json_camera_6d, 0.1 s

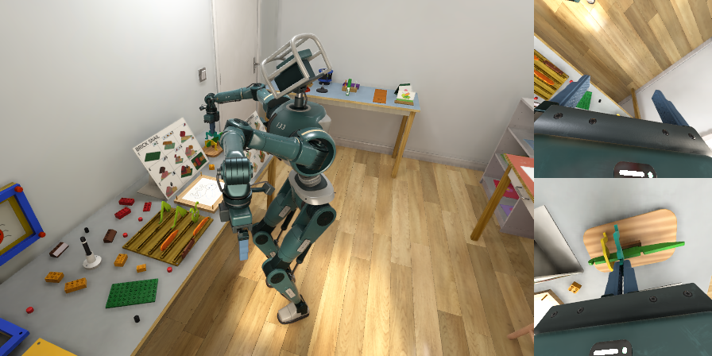R -342 -294 1914, -3 85 53, 39 -48 79, 5. L -74 158 794, -3 84 55, 27 53 -80, 110. Base. Camera 932, 3 -84 -55
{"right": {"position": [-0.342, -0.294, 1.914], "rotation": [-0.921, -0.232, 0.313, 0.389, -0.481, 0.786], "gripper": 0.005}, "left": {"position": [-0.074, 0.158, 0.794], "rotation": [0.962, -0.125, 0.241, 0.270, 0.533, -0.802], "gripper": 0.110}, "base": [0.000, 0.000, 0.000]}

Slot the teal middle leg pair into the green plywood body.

{"right": {"position": [-0.343, -0.292, 1.915], "rotation": [-0.921, -0.232, 0.313, 0.389, -0.481, 0.786], "gripper": 0.000}, "left": {"position": [-0.074, 0.158, 0.794], "rotation": [0.962, -0.125, 0.241, 0.270, 0.533, -0.802], "gripper": 0.110}, "base": [0.000, 0.000, 0.000]}
